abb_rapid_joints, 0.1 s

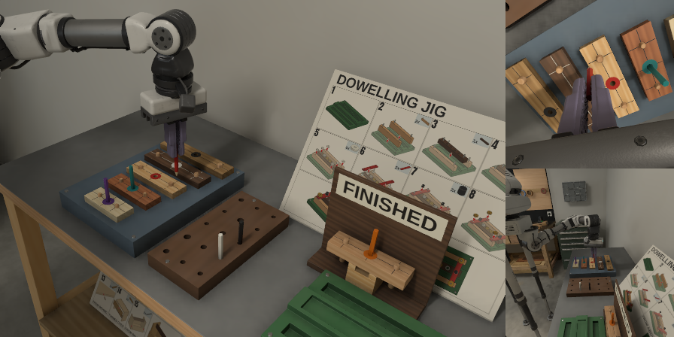R joints -39 103 76 112 72 98 36, 651 -141 99, 0 0 -100, -93 37 0, 6. Torso joints 580. Base. Camera 44 -669 571, 73 43 -54, 53 -84 5
MoveAbsJ [-39.2,102.8,75.6,112.1,72.4,98.3,35.6], vmax, fine, tool0;
g_MoveTo 6.2;
Set_torso [580.1];
Set_base [0.0,0.0,0.0];

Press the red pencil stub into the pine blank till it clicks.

MoveAbsJ [-44.8,101.9,74.5,115.2,72.1,99.1,38.0], vmax, fine, tool0;
g_MoveTo 0.1;
Set_base [0.0,0.1,0.0];
